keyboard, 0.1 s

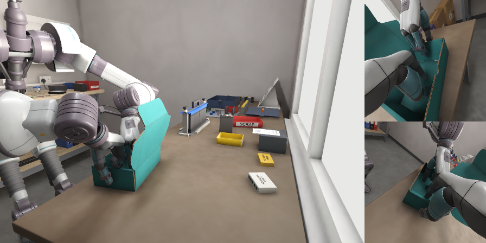R -212 315 565, 3 100 9, 24 -9 97, 16, tips 21 35 153, 22 88 155, 8 54 92. L -193 342 693, 0 100 0, -40 0 92, 11, tips 21 -35 151, 24 -79 153, 9 -54 91. Base. Camera 364, 0 26 97, 100 0 0

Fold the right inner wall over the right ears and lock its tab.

R> x5 thumb 0 2 0 L> z11
